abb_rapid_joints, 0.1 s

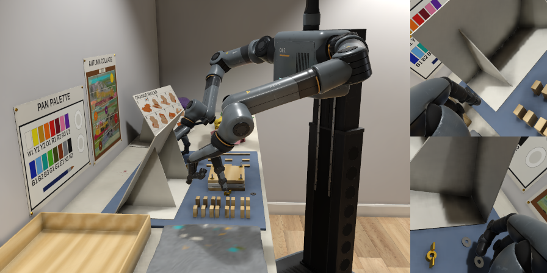R joints 26 79 -71 114 12 -37 81, 502 -289 47, 0 0 -100, 100 6 0, 15, tips 18 25 107, 26 68 109, 6 44 75, -13 40 67. L joints 66 63 -78 76 115 -41 -40, 669 262 144, 1 -1 -100, -61 80 -1, 70, tips 17 13 122, 29 -103 125, 6 -44 75, -13 -40 67. Torso joints 736. Base. Camera 1155 1179 557, -46 -85 -26, -88 48 -2
T_ROB_R: MoveAbsJ [26.1,78.7,-70.7,113.9,11.6,-36.7,80.9], vmax, fine, tool0;
T_ROB_R: g_MoveTo 14.7;
T_ROB_R: Set_thumb [17.5,24.7,107.3];
T_ROB_R: Set_index [25.9,68.1,108.6];
T_ROB_R: Set_middle [5.6,43.8,75.4];
T_ROB_R: Set_ring [-13.1,40.2,66.7];
T_ROB_L: MoveAbsJ [65.7,62.6,-77.7,76.2,114.8,-40.6,-40.3], vmax, fine, tool0;
T_ROB_L: g_MoveTo 69.6;
T_ROB_L: Set_thumb [16.5,12.6,121.9];
T_ROB_L: Set_index [28.7,-103.0,124.5];
T_ROB_L: Set_middle [5.6,-44.0,74.9];
T_ROB_L: Set_ring [-13.1,-40.5,67.0];
Set_torso [736.3];
Set_base [0.0,0.0,0.0];

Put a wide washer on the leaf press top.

T_ROB_R: MoveAbsJ [26.9,76.0,-70.4,110.2,11.9,-41.6,86.6], vmax, fine, tool0;
T_ROB_R: g_MoveTo 15.1;
T_ROB_R: Set_thumb [17.6,24.7,107.3];
T_ROB_R: Set_index [25.8,67.7,108.4];
T_ROB_R: Set_middle [5.6,43.8,75.7];
T_ROB_R: Set_ring [-13.1,40.2,67.5];
T_ROB_L: g_MoveTo 69.8;
T_ROB_L: Set_thumb [16.6,12.8,122.2];
T_ROB_L: Set_index [29.2,-105.1,124.3];
T_ROB_L: Set_middle [5.6,-44.2,74.8];
T_ROB_L: Set_ring [-13.0,-40.7,66.9];
